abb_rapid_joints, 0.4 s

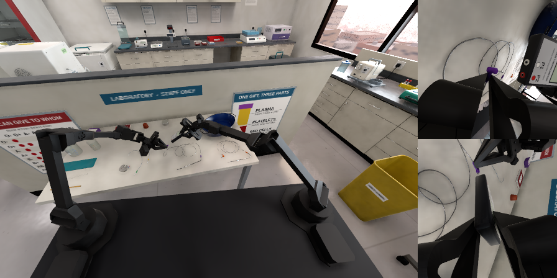R joints 48 54 44 22 33 56, 516 102 926, 36 71 -61, 18 59 79, 17. L joints 14 29 104 69 53 156, 474 209 860, 5 -78 -62, 15 -61 78, 4. Camera -126 -7 1509, 70 -6 -71, -9 -100 0
T_ROB_R: MoveAbsJ [48.2,53.5,44.2,21.9,32.8,56.1], vmax, fine, tool0;
T_ROB_R: g_MoveTo 17.4;
T_ROB_L: MoveAbsJ [14.2,29.3,104.0,68.5,53.1,156.4], vmax, fine, tool0;
T_ROB_L: g_MoveTo 4.3;

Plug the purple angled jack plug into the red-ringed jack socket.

T_ROB_R: MoveAbsJ [48.2,53.5,43.7,21.7,33.3,56.2], vmax, fine, tool0;
T_ROB_R: g_MoveTo 12.9;
T_ROB_L: MoveAbsJ [14.6,29.5,103.5,68.5,52.7,158.1], vmax, fine, tool0;
T_ROB_L: g_MoveTo 0.0;
